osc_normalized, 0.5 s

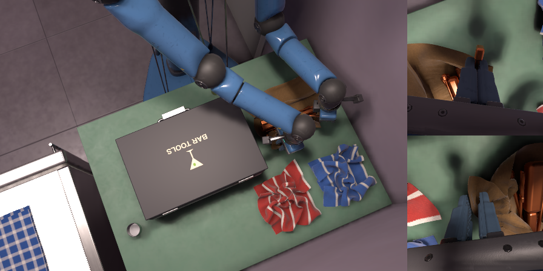R 527 146 37, 0 -7 -100, -100 -2 0, 15. L 493 320 63, 13 17 -98, 88 -47 4, 5. Base. Camera 674 -210 1339, -21 8 -97, 37 93 0

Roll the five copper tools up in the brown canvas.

[-0.038, -0.036, 0.171, 0.000, 0.000, 0.000, 0.48, 0.000, 0.000, 0.000, 0.000, 0.000, 0.000, 0.99, 0.000, 0.000, 0.000]
